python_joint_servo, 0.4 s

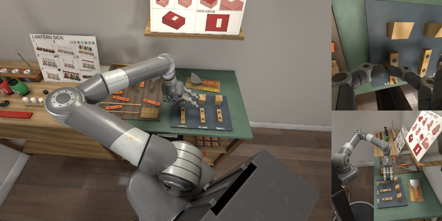R joints -33 77 -91 128 44 85 19, 353 -273 80, -19 -18 -97, -70 -67 26, 1, tips 0 -14 158, 30 113 167, 0 10 160, -30 111 168. Torso joints 733. Base. Head -40 56. Camera -5 111 770, 43 -36 -83, -64 -77 0
arm.servo_j([-0.570, 1.342, -1.593, 2.231, 0.761, 1.488, 0.334])
arm.gripper.move(0.001)
arm.move_thumb(0.000, -0.014, 0.158)
arm.move_index(0.030, 0.113, 0.167)
arm.move_middle(0.000, 0.010, 0.160)
arm.move_ring(-0.030, 0.111, 0.168)
torso.move(0.733)
base.move(0.000, 0.000, 0.000)
head.move(-0.690, 0.974)

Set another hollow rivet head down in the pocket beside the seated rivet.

arm.servo_j([-0.551, 1.388, -1.564, 2.292, 0.845, 1.406, 0.244])
arm.gripper.move(0.000)
arm.move_thumb(0.000, -0.013, 0.157)
arm.move_index(0.030, 0.117, 0.164)
arm.move_middle(0.000, 0.006, 0.158)
